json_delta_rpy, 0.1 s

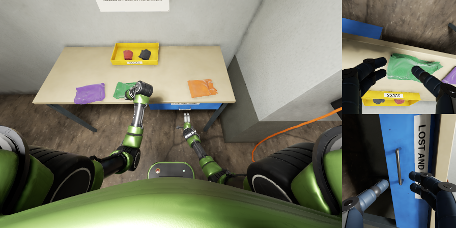R 540 -123 721, 96 1 -27, 27 0 96, 36, tips 0 -27 145, 12 25 146, -12 26 146. L 579 244 932, 41 15 -90, -19 98 8, 43, tips 0 31 145, 12 -30 146, -12 -29 147. Base. Head 0 63. Camera 96 0 1644, 45 0 -89, 0 -100 0

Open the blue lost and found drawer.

{"right": {"position": {"x": 6.7, "y": 0.3, "z": -2.3}, "grip": 0.24, "thumb": {"thumb_x": 0.0, "thumb_y": 1.0, "thumb_z": 0.0}}, "left": {"grip": 0.35}}
